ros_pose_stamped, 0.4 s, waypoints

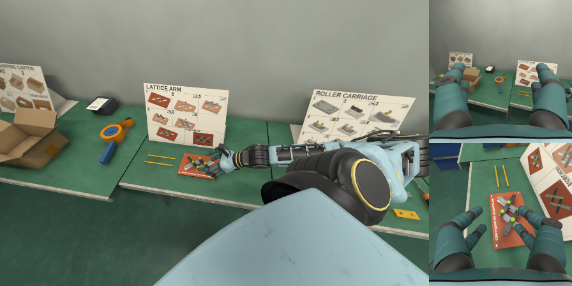R 368 -220 106, 67 47 -58, 57 -82 0, 57, tips 19 -37 131, 19 36 132, -19 34 132, -19 -34 132. L 377 375 540, 84 -55 -7, -55 -84 -1, 112, tips 19 66 131, 19 -66 131, -19 -66 131, -19 66 131. Base. Head -38 51. Camera 111 -47 627, 49 -39 -78, -62 -78 0
right_pose: {position: {x: 0.3683, y: -0.2199, z: 0.1062}, orientation: {x: -0.847, y: -0.266, z: -0.439, w: 0.140}}
right_gripper: {position: 0.0567}
right_thumb: {thumb_x: 0.0185, thumb_y: -0.0369, thumb_z: 0.1312}
right_index: {index_x: 0.0186, index_y: 0.0359, index_z: 0.1318}
right_middle: {middle_x: -0.0186, middle_y: 0.0339, middle_z: 0.1319}
right_ring: {ring_x: -0.0186, ring_y: -0.0338, ring_z: 0.1317}
left_pose: {position: {x: 0.3766, y: 0.3750, z: 0.5401}, orientation: {x: 0.700, y: -0.213, z: 0.655, w: 0.191}}
left_gripper: {position: 0.1117}
left_thumb: {thumb_x: 0.0186, thumb_y: 0.0661, thumb_z: 0.1310}
left_index: {index_x: 0.0186, index_y: -0.0662, index_z: 0.1310}
left_middle: {middle_x: -0.0186, middle_y: -0.0662, middle_z: 0.1310}
left_ring: {ring_x: -0.0186, ring_y: 0.0662, ring_z: 0.1310}
base: {forward: 0.0000, left: 0.0000, turn_left: 0.000}
head: {pan: -0.670, tilt: 0.892}

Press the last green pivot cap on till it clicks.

right_pose: {position: {x: 0.3298, y: -0.2413, z: 0.1161}, orientation: {x: -0.848, y: -0.264, z: -0.439, w: 0.139}}
right_gripper: {position: 0.0594}
right_thumb: {thumb_x: 0.0185, thumb_y: -0.0373, thumb_z: 0.1309}
right_index: {index_x: 0.0186, index_y: 0.0381, index_z: 0.1313}
right_middle: {middle_x: -0.0186, middle_y: 0.0369, middle_z: 0.1315}
right_ring: {ring_x: -0.0186, ring_y: -0.0366, ring_z: 0.1313}
left_pose: {position: {x: 0.3759, y: 0.3750, z: 0.5403}, orientation: {x: 0.700, y: -0.213, z: 0.655, w: 0.190}}
